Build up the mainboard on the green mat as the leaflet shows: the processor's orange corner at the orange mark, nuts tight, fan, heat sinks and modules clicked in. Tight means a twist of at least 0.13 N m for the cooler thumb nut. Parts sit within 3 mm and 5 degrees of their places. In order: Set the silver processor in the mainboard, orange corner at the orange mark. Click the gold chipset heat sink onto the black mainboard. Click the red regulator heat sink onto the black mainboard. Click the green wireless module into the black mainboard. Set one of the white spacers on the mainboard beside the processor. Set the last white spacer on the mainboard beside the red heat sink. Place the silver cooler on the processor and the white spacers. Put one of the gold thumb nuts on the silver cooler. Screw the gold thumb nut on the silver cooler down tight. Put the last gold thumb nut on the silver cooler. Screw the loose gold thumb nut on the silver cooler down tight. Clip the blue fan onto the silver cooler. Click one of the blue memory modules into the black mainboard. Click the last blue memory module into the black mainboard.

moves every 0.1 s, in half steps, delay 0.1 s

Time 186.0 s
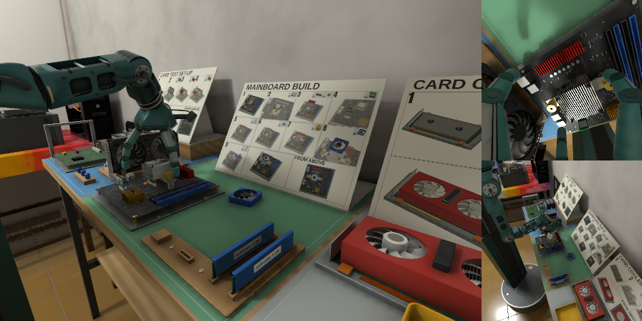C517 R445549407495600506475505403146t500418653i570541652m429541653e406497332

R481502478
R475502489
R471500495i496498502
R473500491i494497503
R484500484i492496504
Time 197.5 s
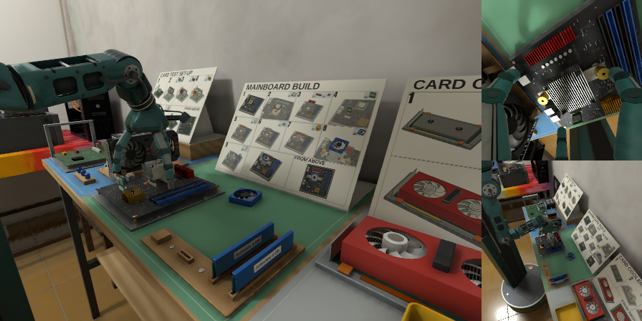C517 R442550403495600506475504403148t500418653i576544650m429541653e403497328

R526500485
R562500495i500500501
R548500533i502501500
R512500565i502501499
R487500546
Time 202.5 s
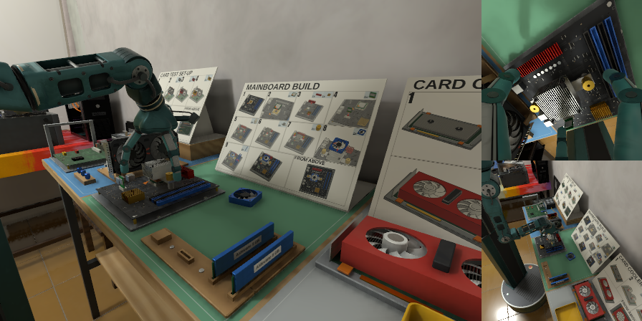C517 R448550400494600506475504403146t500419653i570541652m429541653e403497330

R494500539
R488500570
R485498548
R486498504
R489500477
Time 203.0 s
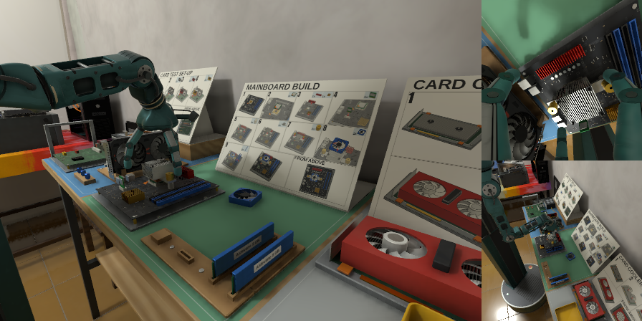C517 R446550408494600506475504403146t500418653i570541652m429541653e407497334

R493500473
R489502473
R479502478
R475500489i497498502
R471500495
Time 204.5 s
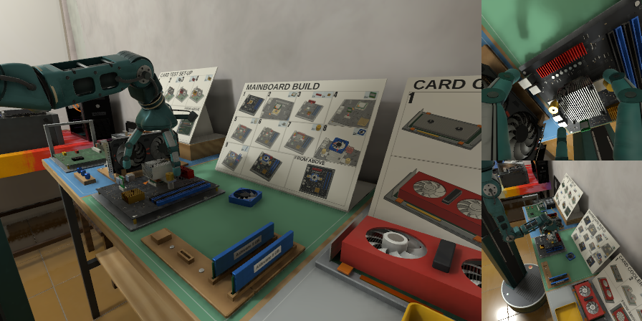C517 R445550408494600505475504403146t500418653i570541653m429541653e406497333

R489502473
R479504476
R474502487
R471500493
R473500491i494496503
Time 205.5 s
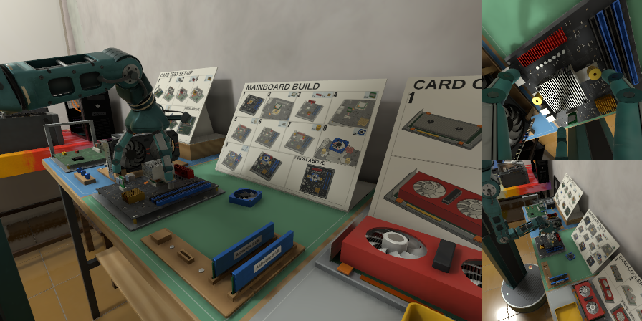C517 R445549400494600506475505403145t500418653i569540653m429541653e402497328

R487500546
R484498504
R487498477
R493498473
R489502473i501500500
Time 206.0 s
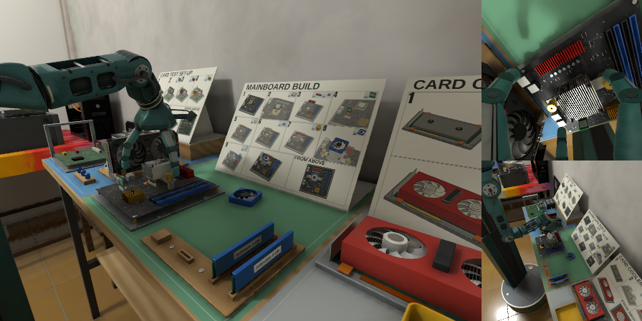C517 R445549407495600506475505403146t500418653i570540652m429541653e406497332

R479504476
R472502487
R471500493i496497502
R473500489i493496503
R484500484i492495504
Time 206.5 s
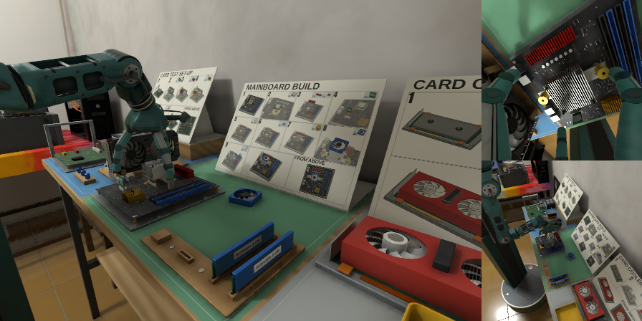C517 R441550403495600506475504403148t500418653i576544650m429541653e403497328

R526500485i496498502
R562500495i499500500
R548500533i501501499
R512500565
R487500546
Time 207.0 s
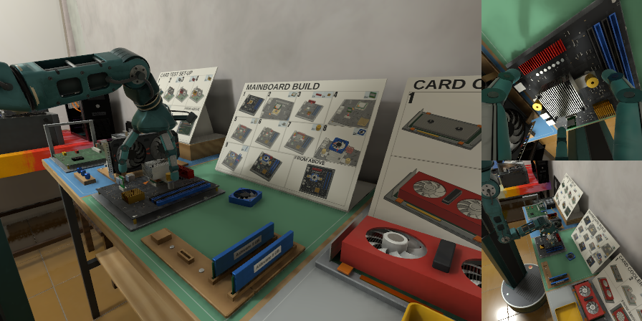C517 R446550401494600506474505403145t500418653i569540653m429541653e404497331

R484500504
R489500477
R493498473
R489500473i501501500
R479502476
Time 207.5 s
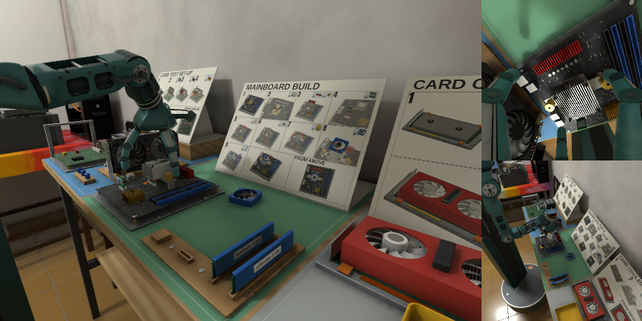C517 R445549406495600507476505403146t500418653i570541652m429541653e405497331

R474502487
R471500495i496497502
R473500491i494496502
R486500485i493496503
R526500485
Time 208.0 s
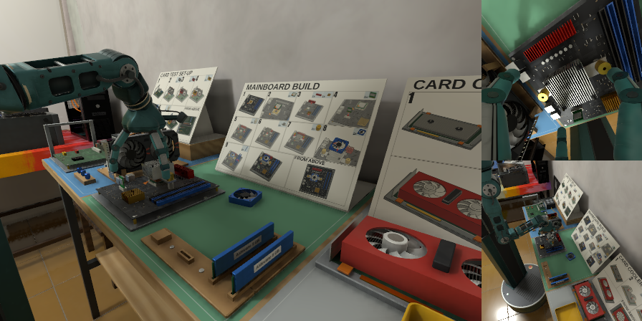C517 R439549402495600506475504403148t500418653i573542652m429541653e402496326

R563500487i499500500
R554500494i501501499
R524500497
R502500500
hold
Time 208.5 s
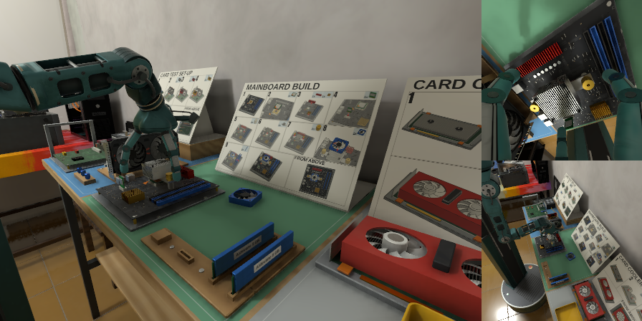C517 R448550400494600506475504403145t500418653i569540653m429541653e403497330

hold
hold
R494500539
R488500572
R486500550
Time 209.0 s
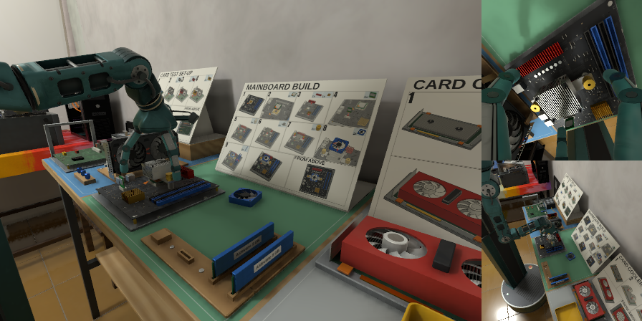C517 R448550400494600506475504403146t500419653i570541652m429541653e404497331

R486500504
R489500477
R493498473
R489500473
R479504474
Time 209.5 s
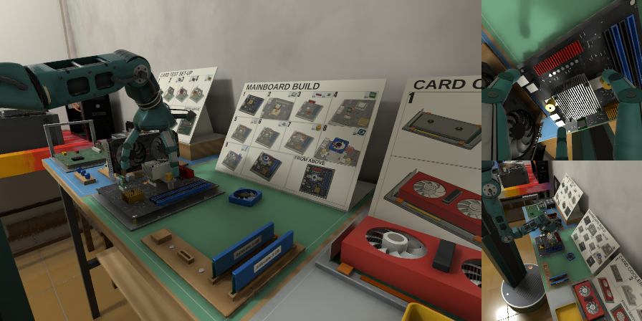C517 R445549406495600507476506403145t500418653i568540653m429541653e405497332

R470502481i501500500
R469500490
R471500489i494496503
R484500486i493496504
R528500485i496497502
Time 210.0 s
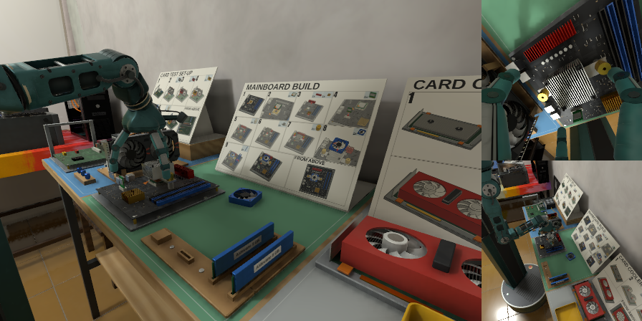C517 R440549402495600506475505403148t500418653i575543650m429541653e402496327

R564500495i499499500
R548500533
R510500565
R487500546
R484500504
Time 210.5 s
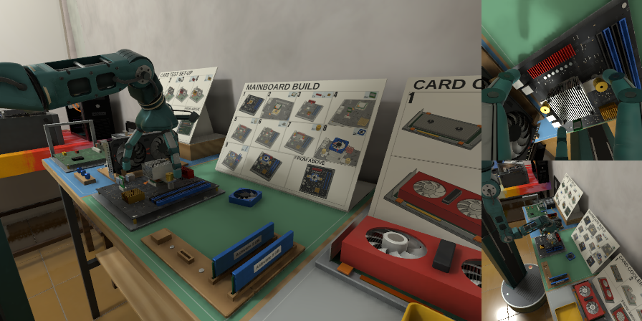C517 R447550407494600506475504403146t500418653i570540653m429541653e406497333

R489500477
R493498473
R489500473i502501500
R479504472i505503499
R469504475i506504498
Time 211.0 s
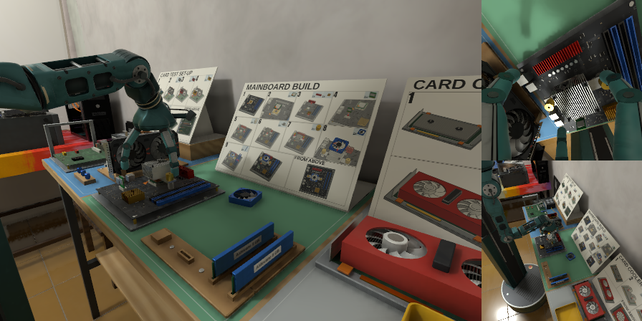C517 R445549406495600507477506403143t500418653i566538654m429541653e405497331

R461504474i506503498
R458504467i503502498
R465502462i496498501
R518498478i491495504
R562502497
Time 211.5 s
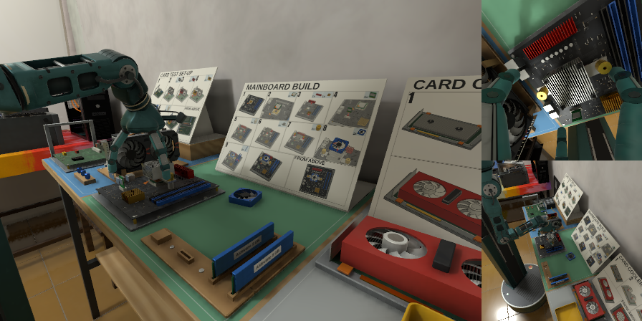C517 R439549401495600506477505403148t500418653i575543651m429541653e401496326

R553504538
R514502567
R489498544
R482496500
R487498475
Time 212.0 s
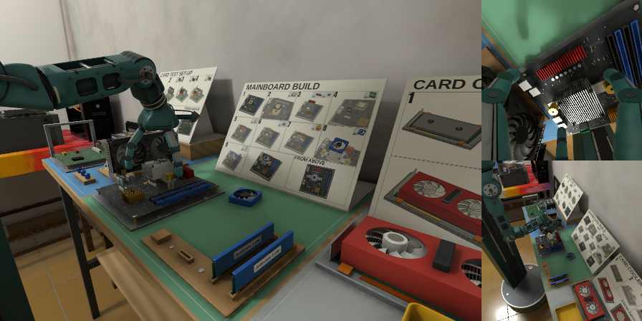C517 R446550409494600506475504403147t500418653i571541653m429541653e407497334

R493500475
R489502473
R479504472
R469504475
R466500486i497498501
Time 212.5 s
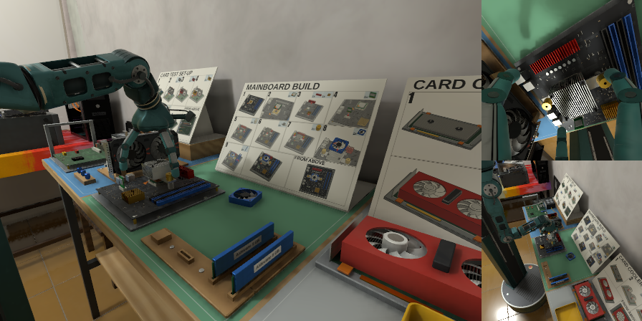C517 R444550405495600506477505403148t500418653i574543651m429541653e404497330

R471498489i494497502
R484500488i494496502
R529502487i497498501
R564502495i499500500
R548500533
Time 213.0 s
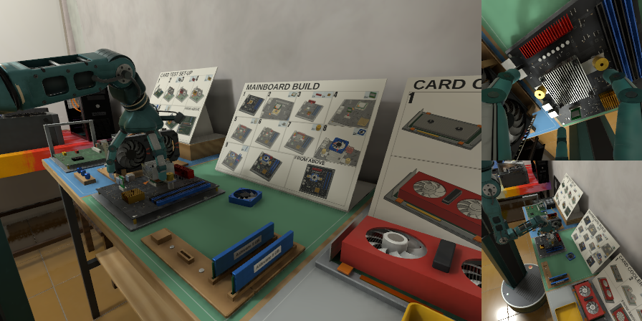C517 R441550401495600506475504403146t500419653i570540652m429541653e401496326

R509498563
R487498546
R485500506
R490500479
R495498472i501500500
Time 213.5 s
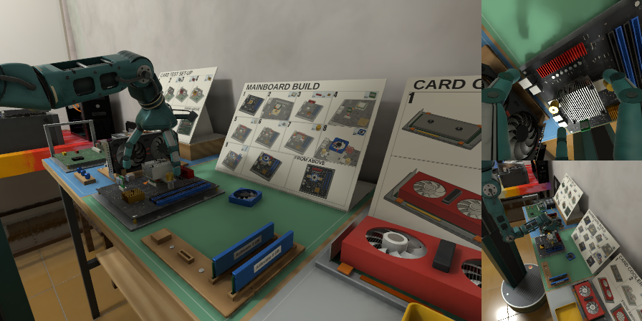C517 R445550408494600506475504403146t500418653i570540652m429541653e406497333

R489500471
R479504472i505503499
R469504475i507504498
R461504474i507504498
R458506465i506504497
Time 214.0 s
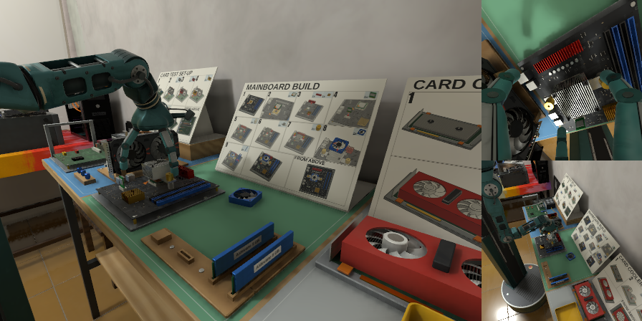C517 R444549406496600508479507403144t500419653i568539654m429541653e404497330

R464506454
R498506448
R530506448
R529506456i507504497
Ri502501499
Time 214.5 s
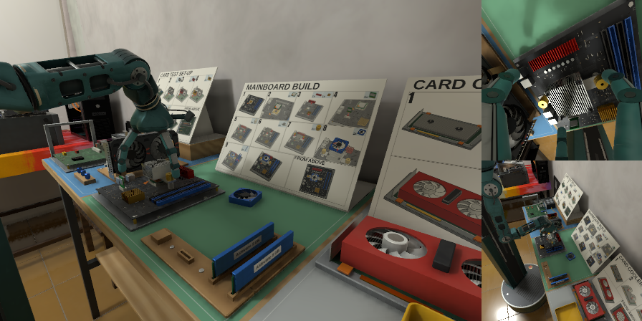C517 R445549404495600508482507402145t500418653i569540653m430541653e403497329

R508502499i498499501
hold
R501502510
R494498539500502500500
R489498562500502500500
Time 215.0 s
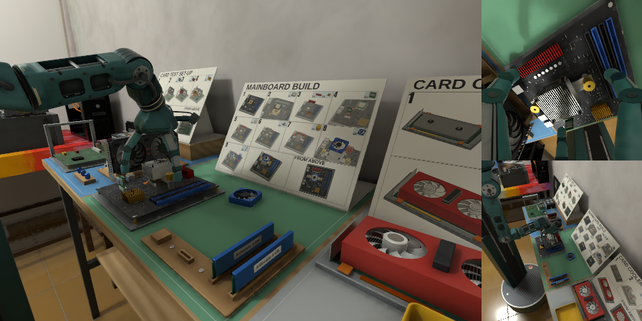C517 R448550400494600506475504403147t500418653i571541652m430541653e403497330

R489498544
R489500505
R492502481
R493500475
R489500473
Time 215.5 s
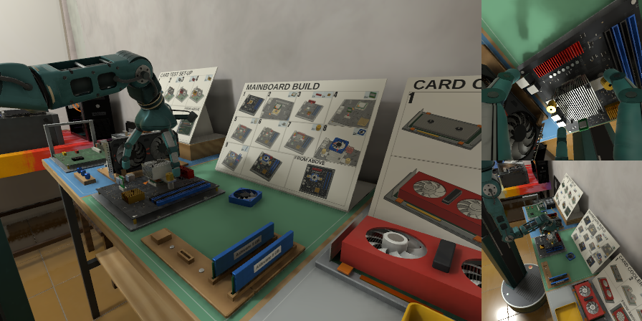C517 R445550407494600506474504404147t500418653i571541652m430541653e406497332

R483500478i498499501
R477500489500502500500
R476500499i496498502
R475500493i495497502
R486500485i494496502
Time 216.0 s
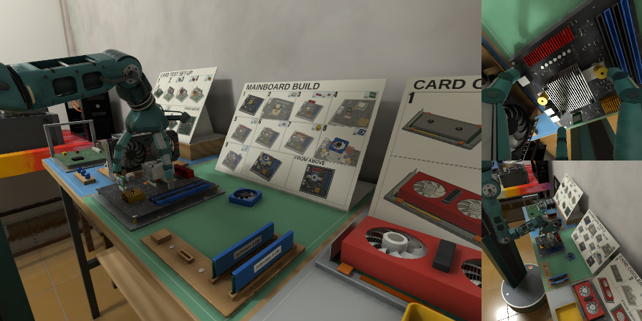C517 R441550403495600506474504404148t500418653i574543651m430541653e403497328

R526500483
R562500493i499500500
R548500533i502501500
R512500565
R489500548
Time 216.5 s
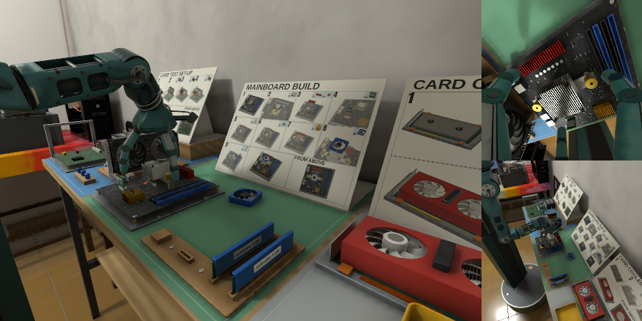C517 R447550402494600506473505404145t500418653i569540653m430541653e404497331

R485500506
R487500477
R493498473
R489500473i500500499
R484502480
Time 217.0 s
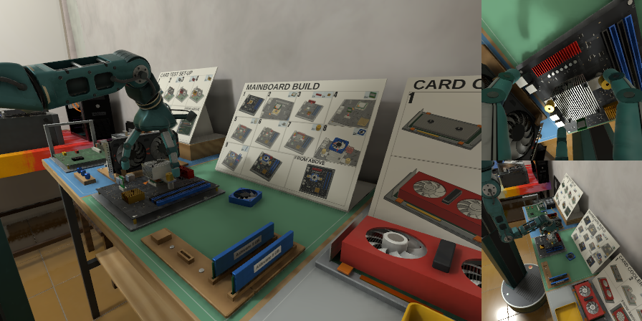C517 R445550406495600506474505403147t500418653i572541653m430541653e405497331

R477502489
R473500497i496498501
R473500491i495497502
R486498485i494496503
R526500485
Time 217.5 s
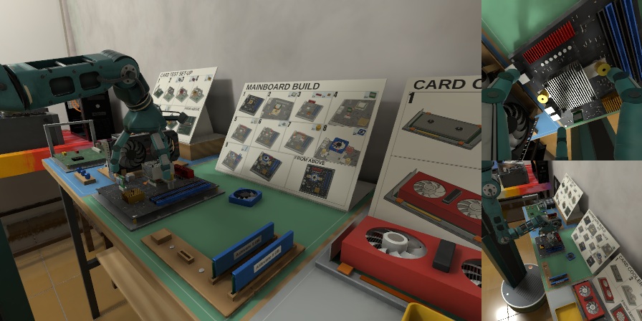C517 R440550402495600506474504404148t500418653i572542651m430541653e402496327

R562500493i500500501
R548500533i501501500
R512500565
R489500546
R484498504
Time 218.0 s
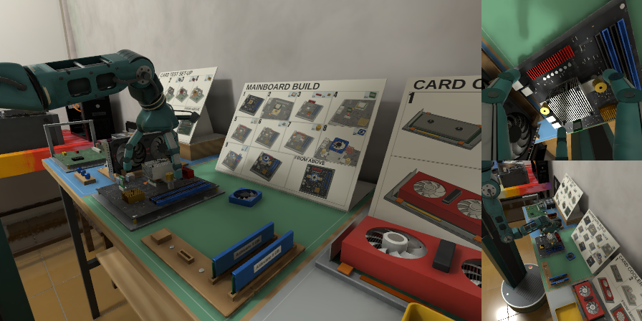C517 R447550405494600506474505404146t500418653i570540653m430541653e406497333

R487498477
R493498473
R489502473i501501499
R481504476
R474500487
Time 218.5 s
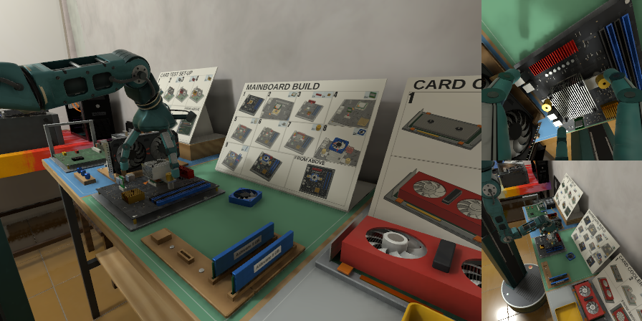C517 R445550405495600506475505403147t500418653i572542652m430541653e404497330

R473500495
R475500493i495497502
R486500485
R526500485i496498501
R562500493i499500500
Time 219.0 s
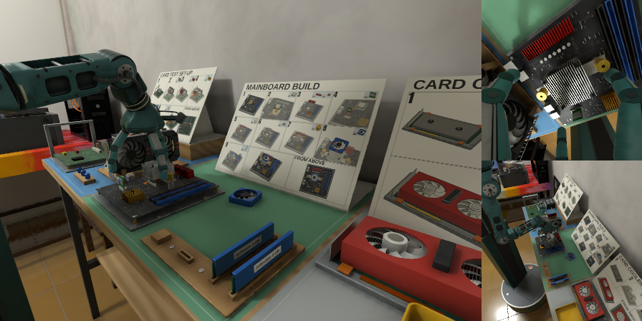C517 R439550401495600506474505404146t500418653i571541652m430541653e401496326

R548500533
R512500565i501501500
R489500548
R484500504
R487500477
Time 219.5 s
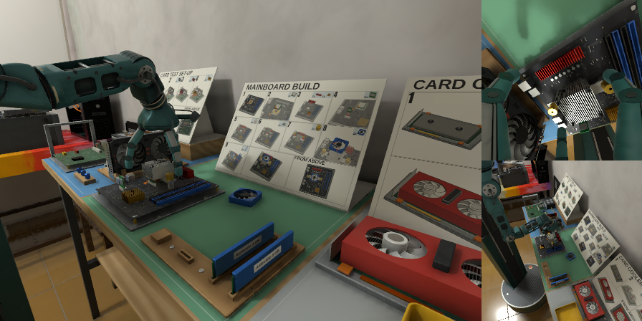C517 R447550409494600506474504404146t500418653i570541652m430541653e407497334

R493498473
R489500473
R481502476
R475500489
R473500497
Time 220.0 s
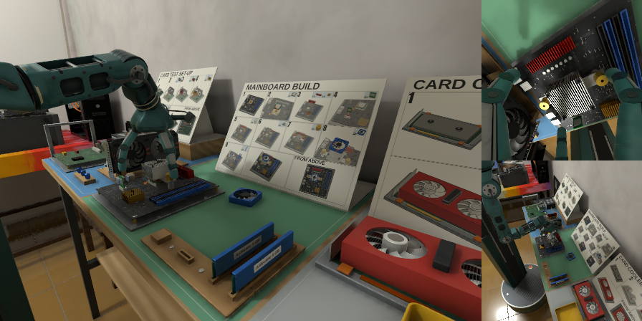C517 R444550403495600506474505403148t500418653i573542651m430541653e404497329

R475500493i495497502
R486500485i494496502
R526500483
R563500487i499500500
R554500494i501501500
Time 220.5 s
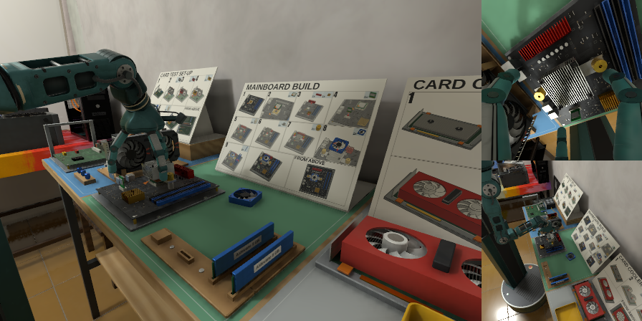C517 R440550401495600506474504404146t500418653i570540653m430541653e401496326

R524500497
hold
hold
hold
hold
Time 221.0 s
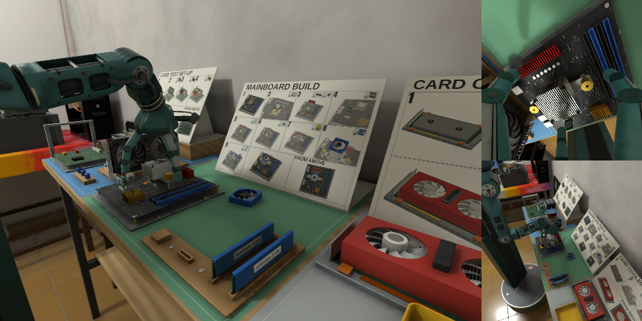C517 R448550399494600506474504404146t500419653i570541653m430541653e403497330

R500478502t500506500i495497500m505497500
R500458502t500511500i490494500m509495500
R500462500t500511500i490494500m510494500
R500478500t500508500i491495500m509495500
R500488500t500505500i490494500m509495500
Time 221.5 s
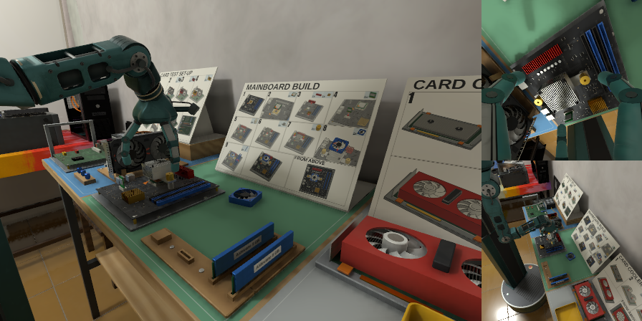C517 R448544399495600506474505404127t500428653i562536653m438536653e403497330

R502490500t500504500i490494500m510494500
R502490498t500505500i490494500m510494500
R504490498t500507500i490494500m510494500
R504494496500498502500t500508500i490494500m510494500
R506496495t500509500i490494500m510494500
